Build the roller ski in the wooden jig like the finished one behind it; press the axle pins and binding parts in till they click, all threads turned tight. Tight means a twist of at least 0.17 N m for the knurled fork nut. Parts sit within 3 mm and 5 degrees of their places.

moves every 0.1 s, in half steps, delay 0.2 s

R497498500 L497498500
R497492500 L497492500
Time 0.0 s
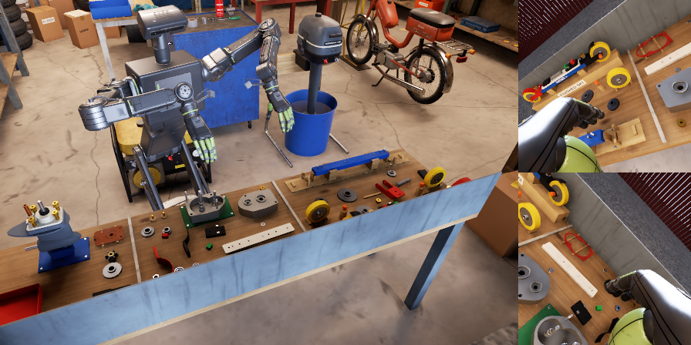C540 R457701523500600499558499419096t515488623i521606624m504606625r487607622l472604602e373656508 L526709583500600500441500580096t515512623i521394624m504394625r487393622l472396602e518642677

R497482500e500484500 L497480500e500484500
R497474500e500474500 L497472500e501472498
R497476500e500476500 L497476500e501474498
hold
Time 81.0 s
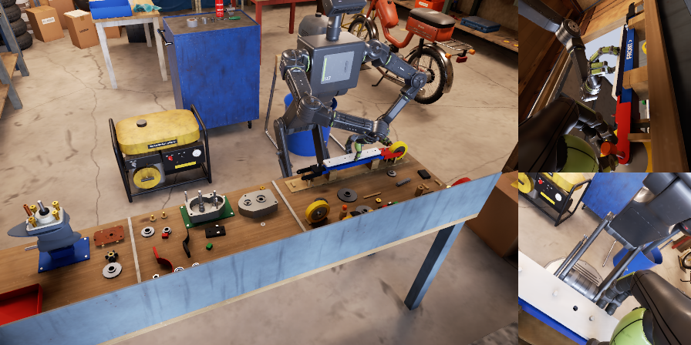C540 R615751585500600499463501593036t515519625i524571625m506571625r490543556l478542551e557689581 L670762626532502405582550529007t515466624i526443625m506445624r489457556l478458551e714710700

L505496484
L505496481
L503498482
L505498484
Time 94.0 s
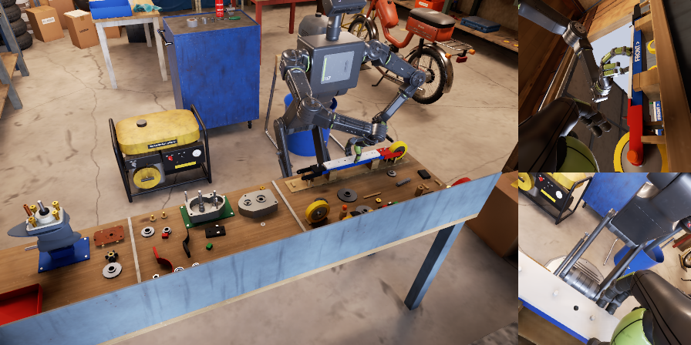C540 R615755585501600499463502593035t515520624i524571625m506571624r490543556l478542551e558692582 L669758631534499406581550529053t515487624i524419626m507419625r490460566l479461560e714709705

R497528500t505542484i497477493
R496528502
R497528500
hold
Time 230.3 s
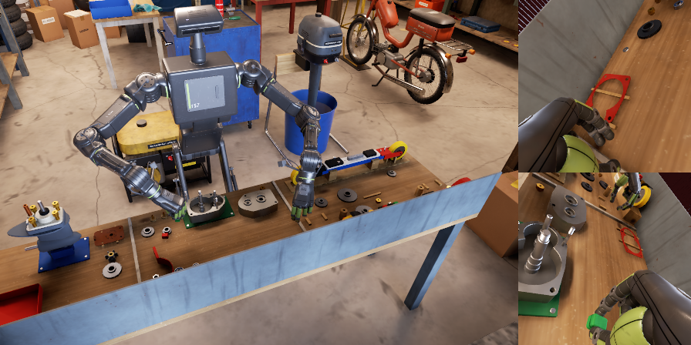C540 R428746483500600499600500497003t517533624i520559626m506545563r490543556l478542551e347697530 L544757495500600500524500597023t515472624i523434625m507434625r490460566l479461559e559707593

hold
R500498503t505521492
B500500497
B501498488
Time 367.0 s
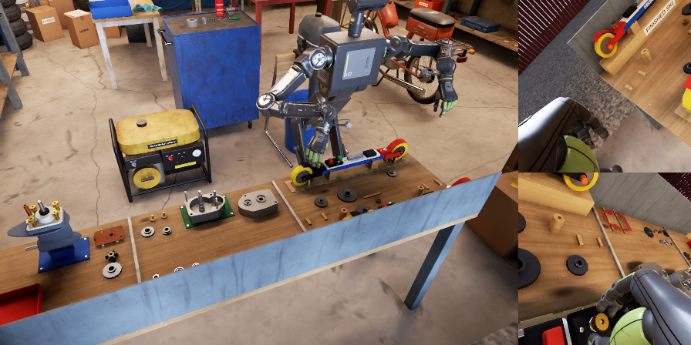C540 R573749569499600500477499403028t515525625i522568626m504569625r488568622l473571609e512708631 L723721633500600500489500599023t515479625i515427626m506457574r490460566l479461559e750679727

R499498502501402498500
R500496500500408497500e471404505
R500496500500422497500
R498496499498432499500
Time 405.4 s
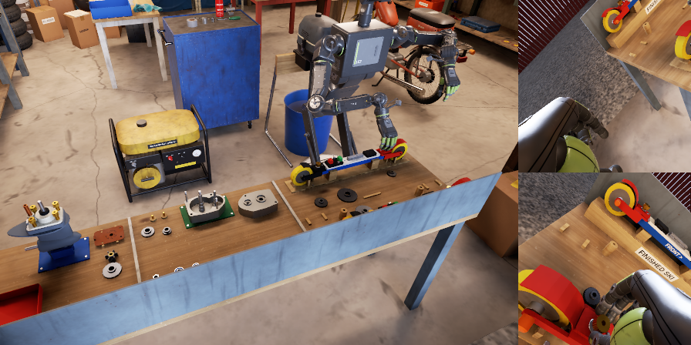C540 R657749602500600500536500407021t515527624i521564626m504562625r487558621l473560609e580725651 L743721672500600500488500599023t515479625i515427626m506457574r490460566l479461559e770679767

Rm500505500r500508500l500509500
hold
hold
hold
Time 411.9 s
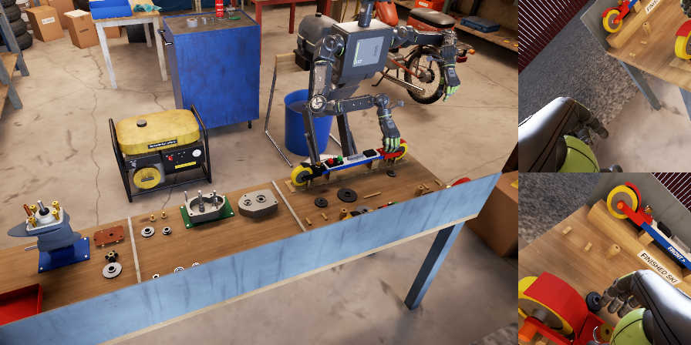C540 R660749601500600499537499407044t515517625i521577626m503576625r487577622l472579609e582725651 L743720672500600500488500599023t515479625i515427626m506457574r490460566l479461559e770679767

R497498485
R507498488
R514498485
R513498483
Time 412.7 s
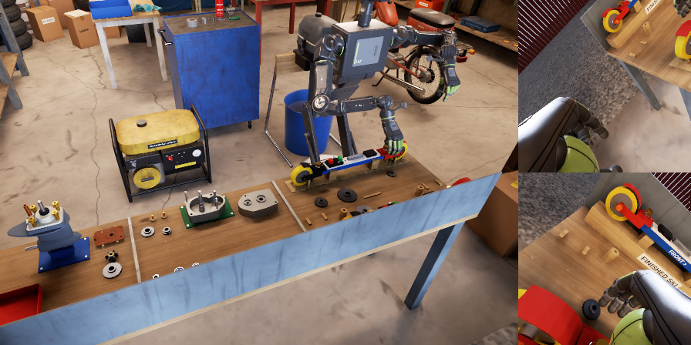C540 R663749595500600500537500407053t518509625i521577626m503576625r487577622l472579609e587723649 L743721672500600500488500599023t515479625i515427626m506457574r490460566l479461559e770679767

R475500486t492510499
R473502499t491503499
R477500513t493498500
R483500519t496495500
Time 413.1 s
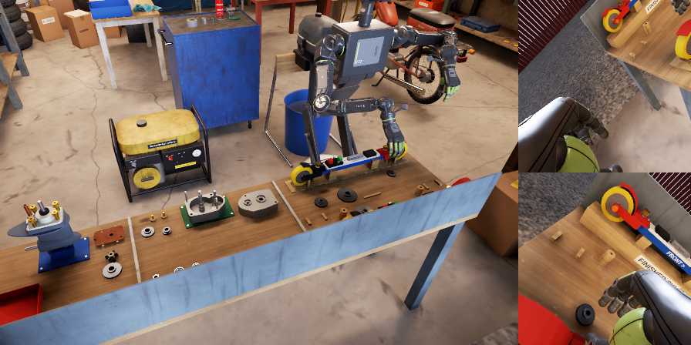C540 R660749591500600499537499407035t516526623i521577626m503576625r487577622l472579609e584722648 L743721672500600500488500599023t515479625i515427626m506457574r490460566l479461559e770679767

R489500524t499491501
R495500526t501489502
R503500525t504487502
R511500521t506488502
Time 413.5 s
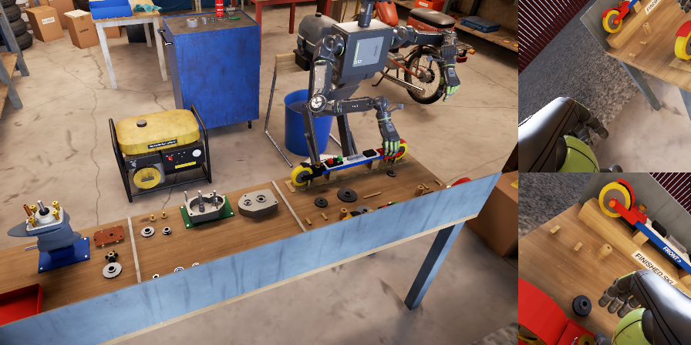C540 R657749594500600499537499407034t509527622i521577626m503576625r487577622l472579609e581723650 L743720672500600500488500599023t515479625i515427626m506457574r490460566l479461559e770679767

R517500513t508492501
R520498503t507497501
R517498491t505501500
R512498484t503503500
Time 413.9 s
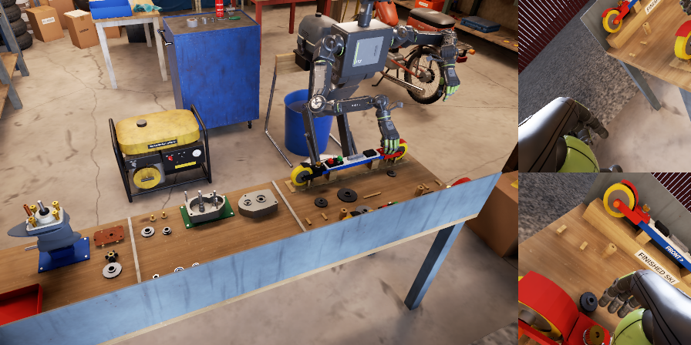C540 R660750598500600499537499407050t514512625i521577626m503576625r487577622l472579609e583724650 L743720672500600500488500599023t515479625i515427626m506457574r490460566l479461559e770679767

R506498479t502505500
R500498477t500508500
R491498478t497509499
R485498481t494511499
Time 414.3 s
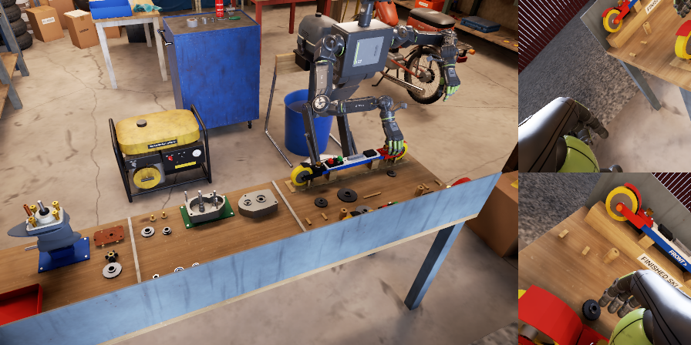C540 R663750595500600500537500407052t521509625i521577626m503576625r487577622l472579609e587723649 L743721672500600500488500599023t515479625i515427626m506457574r490460566l479461559e770679767

R479498489t492509499
R471498498t490506499
R473500509t489501500e474498500
R475502519t490495500
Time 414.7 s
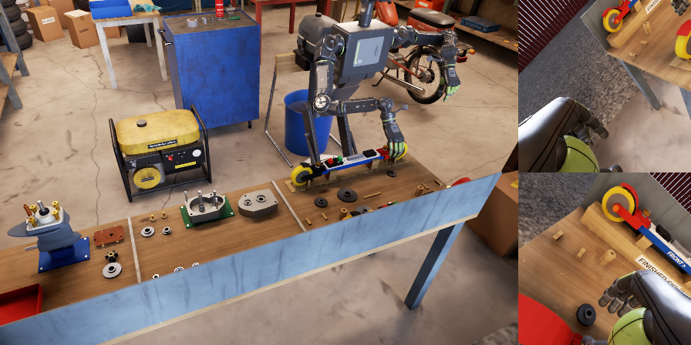C540 R661749592501600499537499407038t521523624i521577626m503576625r487577622l472579609e585723648 L743721672499600500488500599023t515479625i515427626m506457574r490460566l479461559e770679767

R483504525t493491501
R492504529t496488502
R502502527t501486502
R511500521t504488502
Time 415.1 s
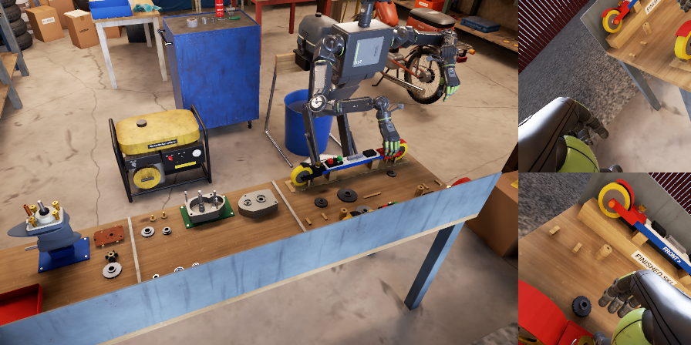C540 R657749594500600499537499407035t509526622i521577626m503576625r487577622l472579609e581723649 L742720672500600500489500599023t515479625i515427626m506457574r490460566l479461559e770679767

R516500512t507492501
R518500503t507497501
R516498492t506501500
R512498484t505504500
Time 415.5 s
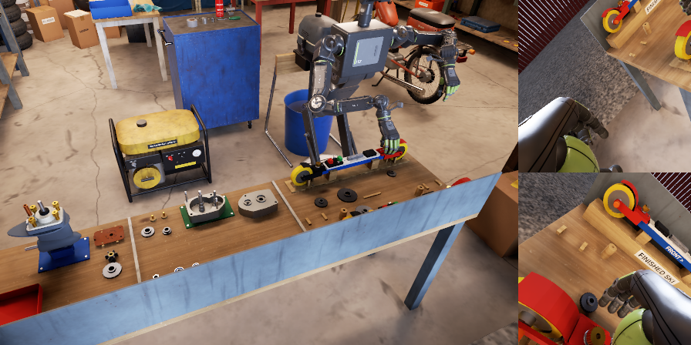C540 R660750598500600499537499407051t511511625i521577626m503576625r487577622l472579609e583724650 L743720672500600500488500599023t515479625i515427626m506457574r490460566l479461559e770679767

R506498479t503506500
R501498478t501509500
R491496478t499511499
R485498481t496512499
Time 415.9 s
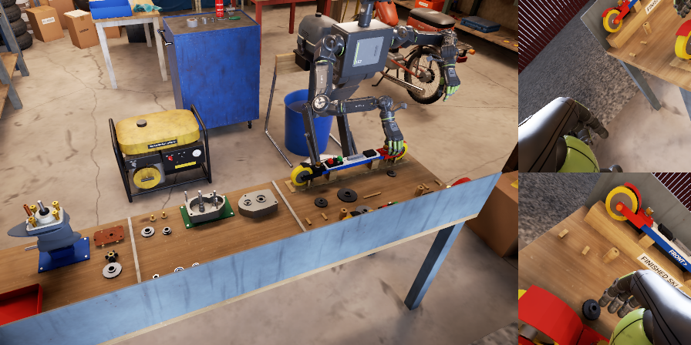C540 R663750595500600500537500407053t519508625i521577626m503576625r487577622l472579609e586723648 L743721672500600500488500599023t515479625i515427626m506457574r490460566l479461559e770679767

R477498487t493511499
R471500498t490507499
R471502508t489502499
R475502519t490496500
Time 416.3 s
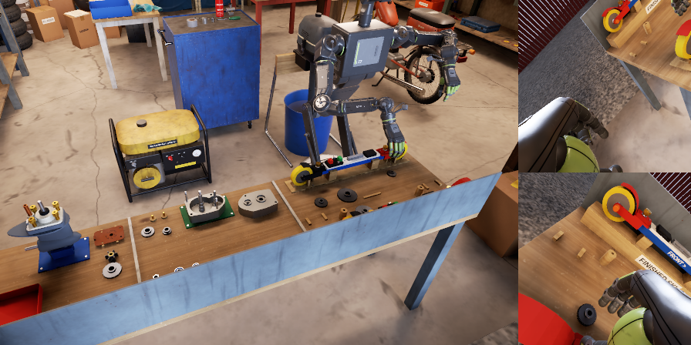C540 R661749592501600499537499407038t522523624i521577626m503576625r487577622l472579609e585722648 L743721672499600500488500599023t515479625i515427626m506457574r490460566l479461559e770679767

R483502525t492491501
R492502529t495487502
R502502527t500485502
R509502525t504486502
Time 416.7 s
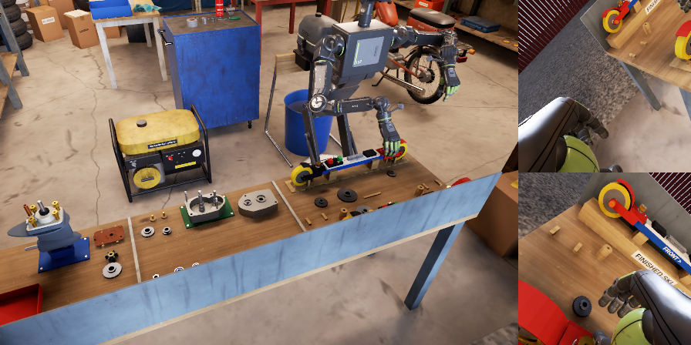C540 R657749594500600499537499407033t509529622i521577626m503576625r487577622l472579609e581723650 L742720672500600500489500599023t515479625i515427626m506457574r490460566l479461559e770679767

R515500527t507491501
R511500529500498500500t507498501i500494500m501495500r500495500l500495500
R494496524500486500500t504501500
R478492516500468500500m500495500r500495500
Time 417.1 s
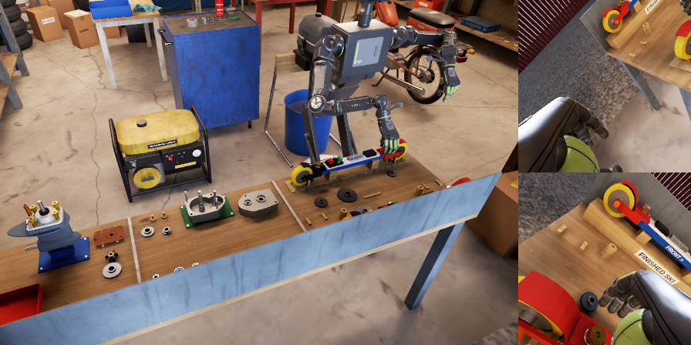C540 R660750600500600499537499407048t512513624i521577626m503576625r487577622l472579609e582725651 L743721672500600500488500599023t515479625i515427626m506457574r490460566l479461559e770679767

R478492509500440500500t501502500m500498500r500495500l500495500
R489496504501416498500t501506500i499497500
R496498502501406498500m500497500
R498498499500410500500t501503500m500499500
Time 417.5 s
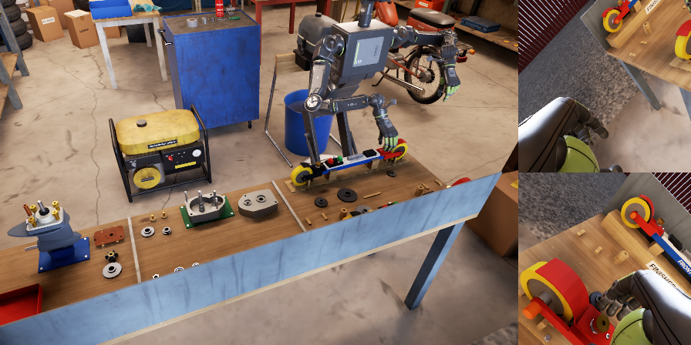C540 R657749602500600499565500424041t514514624i521571626m504571625r487570622l472573609e572721650 L743720672500600500488500599023t515479625i515427626m506457574r490460566l479461559e770679767

R498498499500430497500t501507499i500495499m500497499
R498500499500454497500t500505500i501500500m500499500
R497500500500478500500t500505500
Rt500501500i500501500
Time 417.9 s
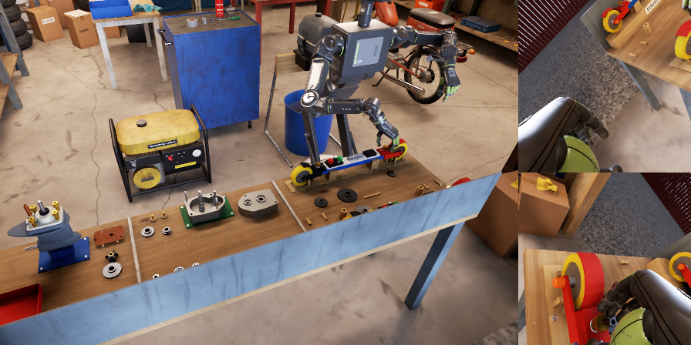C540 R657749602500600499596500473031t515521624i521566625m504569625r487569622l472571609e571716646 L743721672500600500488500599023t515479625i515427626m506457574r490460566l479461559e770679767

Rt500506499i500497499m500498500
Rt500502500i500499500m500499500
R502500501t500504500i500499500
R514500501t500499500i500503500m500502500r500502500l500502500
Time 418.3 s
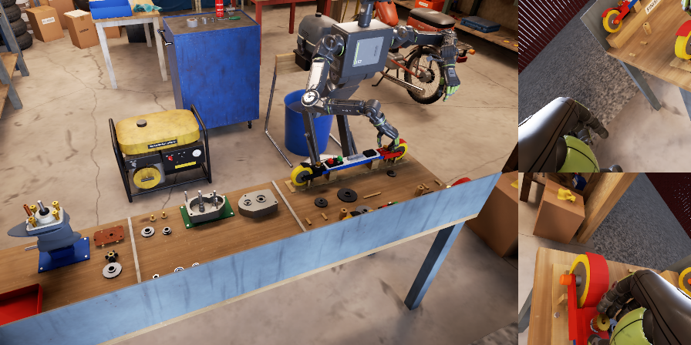C540 R657749602500600500598500479025t515526624i521566625m504567625r487569622l472571609e571715646 L743720672500600500488500599023t515479625i515427626m506457574r490460566l479461559e770679767

R527500498500502500500t500494500i500506500m500506500r500506500l500505500
R527498498500516500500t500491500i500509500m500509500r500508500l500508500
R523498500498530499500t500495500i500510501
R526500500498536499500t500498500i500514501
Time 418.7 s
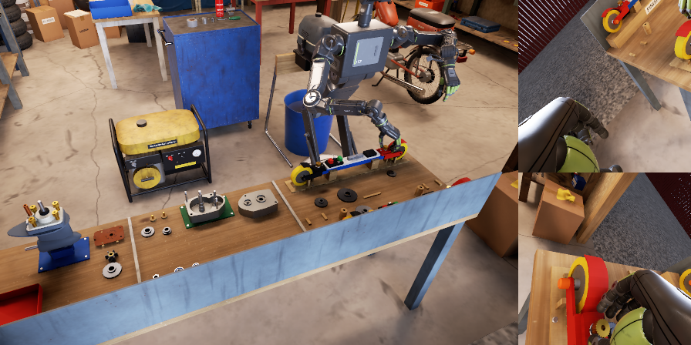C540 R660749601499600500597500476033t515520624i521566624m504571625r487572622l472574609e575716645 L742720672500600500488500599023t515479625i515427626m506457574r490460566l479461559e770679767

R526502495500538500500i500517502
R525504487501540498500t501505500i501520502
R520502477500540500500t501509500i501511501
R504498468500540500500t500514500i500498500
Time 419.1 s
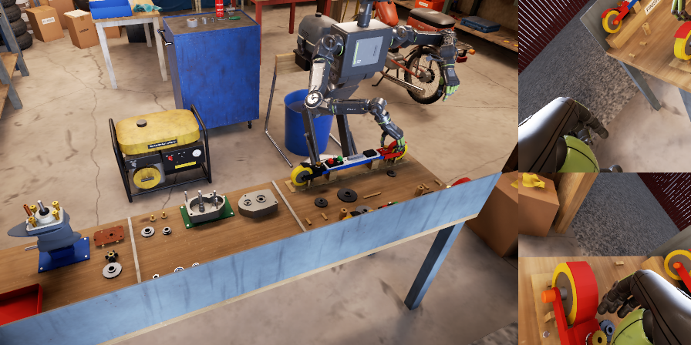C540 R664750600500600500587500452053t514508624i521577625m504576625r487577622l472579609e578718646 L742720672500600500488500599023t515479625i515427626m506457574r490460566l479461559e770679767

R490498464498540499500t496516499i500494500
R475498470497540500500t494512499
R463498479497538500500t490511499
R459500494499538502500t490504499
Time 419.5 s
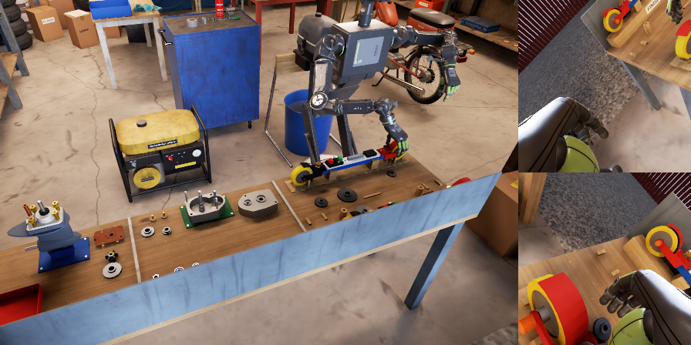C540 R666750595501600500570500428045t522517625i521578625m504576625r487577622l472579609e582720646 L743721672499600500488500599023t515479625i515427626m506457574r490460566l479461559e770679767

R461504508500538503500t491497500
R473502519500536500500t494492501
R483502525500530500500t497488502
R495502526500516500500t500485502
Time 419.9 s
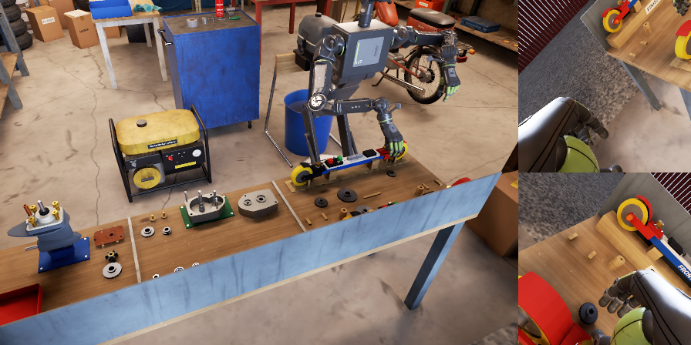C540 R659749593500600499547499412030t512531622i521577625m504576625r487577622l472579609e580722649 L743721672500600500488500599023t515479625i515427626m506457574r490460566l479461559e770679767

R507502523500506500500t504484502
R516500515t507487501
R520498503t509492501
R517498491t507497500
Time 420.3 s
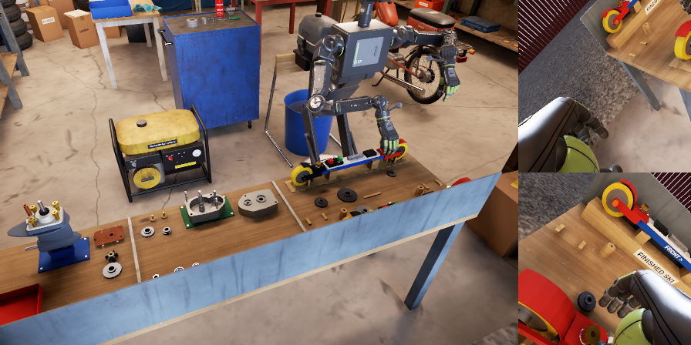C540 R658750598500600499537499407046t508516624i521577625m504576625r487577622l472579609e582724650 L742720672500600500488500599023t515479625i515427626m506457574r490460566l479461559e770679767

R512500484t505501500
R505498481500500500500t503504500e509488489
R499498479t501507500
R491498478t498509500
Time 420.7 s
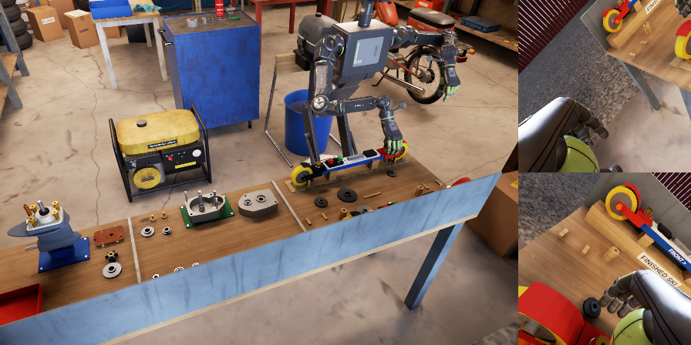C540 R662750596500600499537499407053t518508624i521577625m504576625r487577622l472579609e585723648 L743721672500600500488500599023t515479625i515427626m506457574r490460566l479461559e770679767

R485498481t495512500
R478498486t493514500
R474498495t490512500
R469500504t488509499
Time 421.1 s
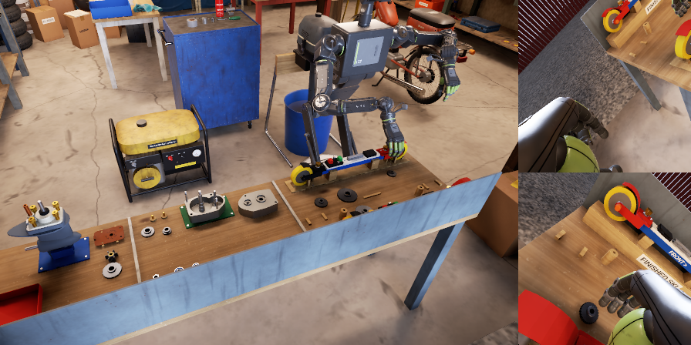C540 R662750593501600500537499407049t525512625i521577625m504576625r487577622l472579609e585722647 L743721672499600500488500599023t515479625i515427626m506457574r490460566l479461559e770679767

R469500511t486505499
R472502516t484500500
R479502521t481493501
R486504522t478487501
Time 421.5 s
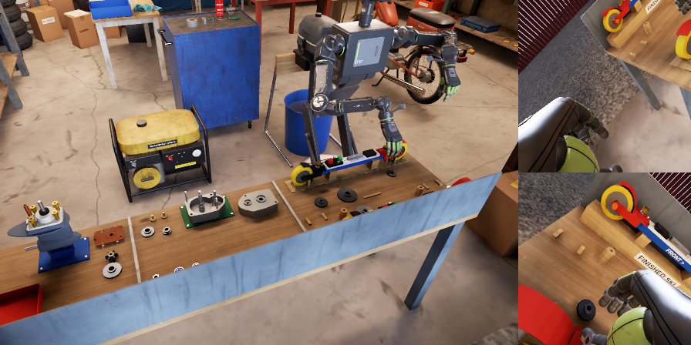C540 R660749594501600499536499407031t527530622i521577625m504576625r487577622l472579609e582722649 L743721672499600500488500599023t515479625i515427626m506457574r490460566l479461559e770679767

R491504521t477480501
R495506526t477474501
R493506532500496503500t488482504i500495500m500495500r500495500l500496500
R480504533502484504500t497484505
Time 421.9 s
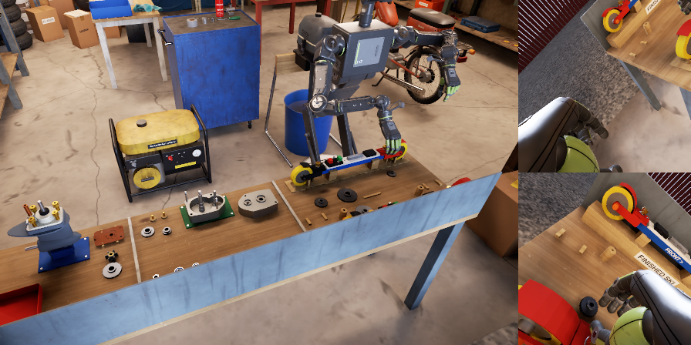C540 R661749597502600498536498407022t517539620i521577625m504576625r487577622l472579609e582723649 L743721672499600500488500599023t515479625i515427626m506457574r490460566l479461559e770679767

R467500530503468502500t501483506r500495500l500495500
R470498522503440502500i500496500m500495500r500496500l500495500
R478498516502416501500t496478507i500499500m500499500
R480498507499406502500t491476507i500497500m500497500
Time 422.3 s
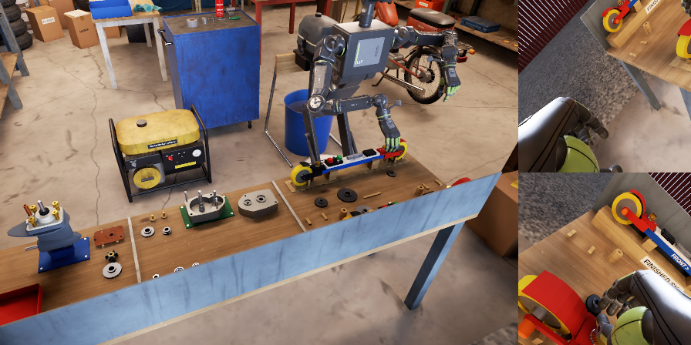C540 R659749601501600499552499415005t522551616i521572625m504572625r487572622l472574609e575722650 L743721672499600500488500599023t515479625i515427626m506457574r490460566l479461559e770679767

R484502498500410500500t489477504m500499500
R498502496501428498500t496491501
R501504496501454498500t500498501
R502502501501478498500t502503500
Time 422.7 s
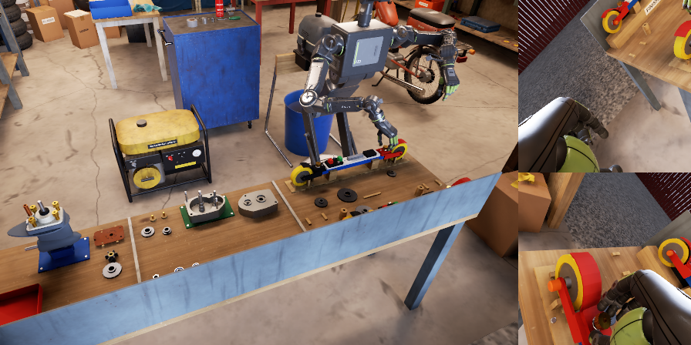C540 R656749603500600499593500464030t514524624i521569625m504569625r487569622l473571609e570715646 L742720672500600500489500599023t515479625i515427626m506457574r490460566l479461559e770679767

R498498503498492499500
hold
R496498502500500500500
R497498500t500501500
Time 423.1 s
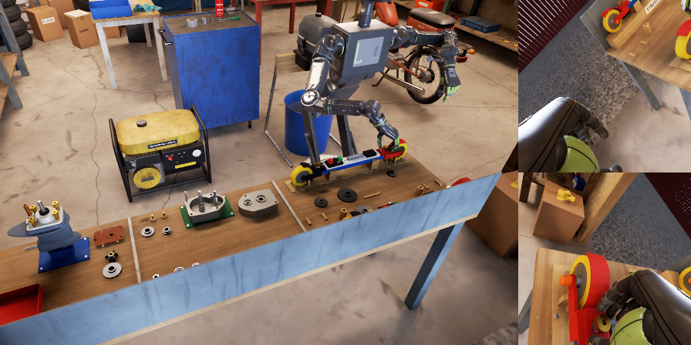C540 R657750602500600499598499479029t515524625i521568625m504569625r487569622l473571609e570715646 L743721672499600500488500599023t515479625i515427626m506457574r490460566l479461559e770679767

hold
Re490478490
Re480458480
Re480450477
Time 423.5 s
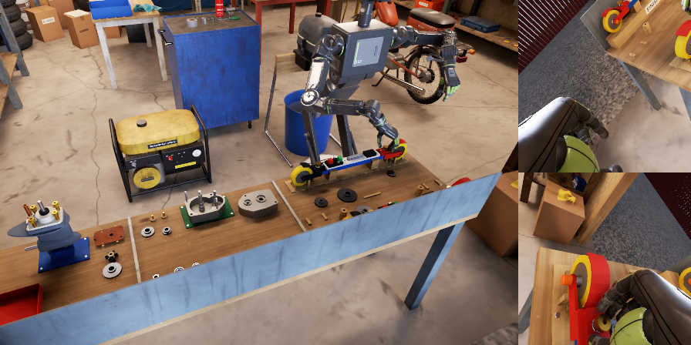C540 R657750602500600500598500479028t515525625i521568625m504569625r487569622l473571609e570713645 L743721672500600500488500599023t515479625i515427626m506457574r490460566l479461559e770679767

Re485454481
Re487450480
Re492450481
Re493450482
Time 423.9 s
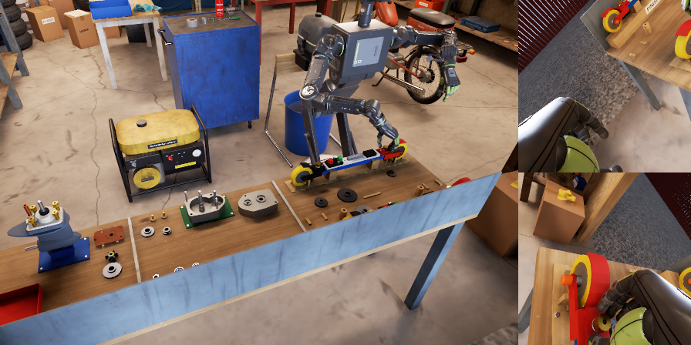C540 R657749602500600500598500479028t515525625i521568625m504569625r487569622l473571609e566702640 L743720672500600500488500599023t515479625i515427626m506457574r490460566l479461559e770679767

Re498452483
Re499452484
R499498502500500500500e504452485
Re504456488
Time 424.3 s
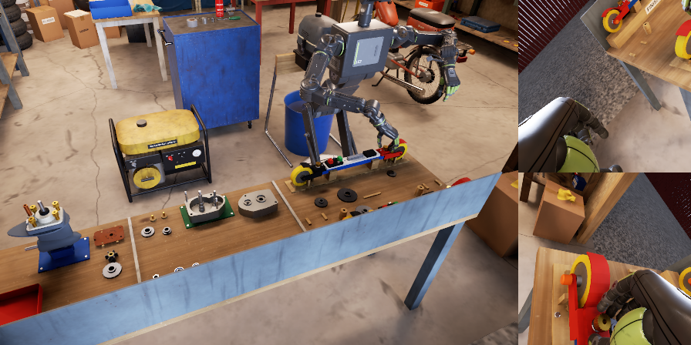C540 R657750602500600500598500479028t515525625i521568625m504569625r487569622l473571609e565692637 L743721672500600500488500599023t515479625i515427626m506457574r490460566l479461559e770679767

R497498500t500503500i500498500m500498500r500497500l500498500e506456489
Rt500505500i500496500m500495500r500495500l500495500e506468492
Rt500505500i500496500r500495500l500495500
Rt500505500i500496500m500495500r500495500l500495500
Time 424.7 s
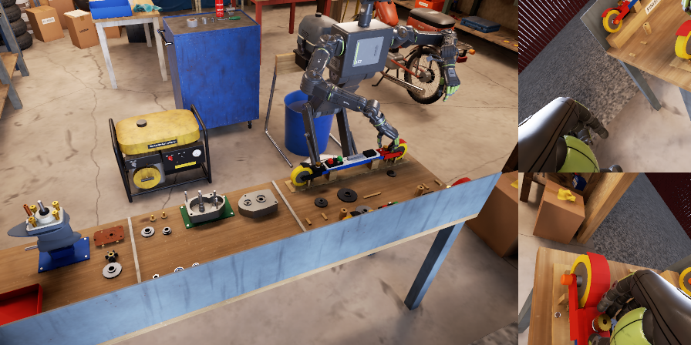C540 R657750602500600500598500479026t515527625i521568625m504568625r487568622l473570609e566683634 L743720672500600500488500599023t515479625i515427626m506457574r490460566l479461559e770679767

Rt500505500i500496500m500495500r500495500l500495500
Rt500505500i500495500m500500499r500495500l500495500
Rt500502499i500499499m500499499r500496500l500496500
R496498502t501510496i500496498m500497498
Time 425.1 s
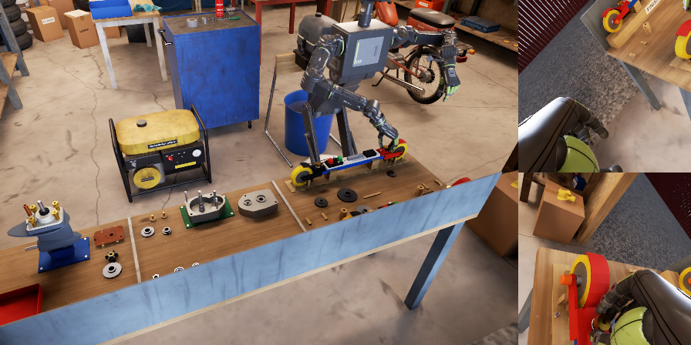C540 R657750602500600500598500479017t515532625i521564626m504563626r487561622l472564609e566682634 L743721672500600500488500599023t515479625i515427626m506457574r490460566l479461559e770679767

Rt501515494i499493497m500494498
hold
Rt501512496i499492498
hold
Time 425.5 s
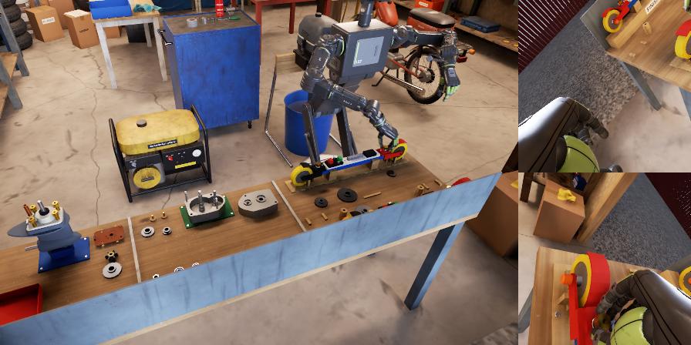C540 R657750602500600500598500479014t515534623i521564625m504564625r487558622l473561609e566683634 L743720672500600500488500599023t515479625i515427626m506457574r490460566l479461559e770679767

R499498502500502500500
R497498500500520500500
R497498500499544502500
R497498500499550502500
R497498500500538500500t501514495i500491497m501494498
